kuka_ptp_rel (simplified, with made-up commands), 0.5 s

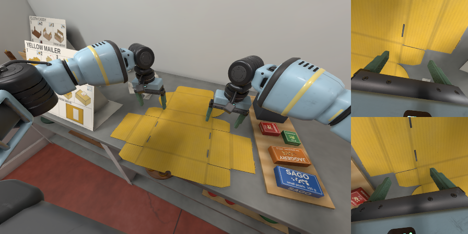R joints 122 13 -89 68 91 -87 54, 613 -54 844, 0 7 -100, -1 100 7, 100. L joints 123 35 -91 71 94 -87 35, 635 245 842, 1 -7 -100, 2 100 -7, 100. Torso joints 318. Base. Camera 220 22 1221, 68 19 -70, 27 -96 0

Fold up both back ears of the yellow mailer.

R: PTP_REL {A1 -1.97, A2 -2.54, A3 -0.11, A4 -8.46, A5 -0.90, A6 1.20, A7 -5.34}
L: PTP_REL {A1 -2.03, A2 -1.19, A3 -0.07, A4 -3.70, A5 -0.99, A6 1.49, A7 -2.02}
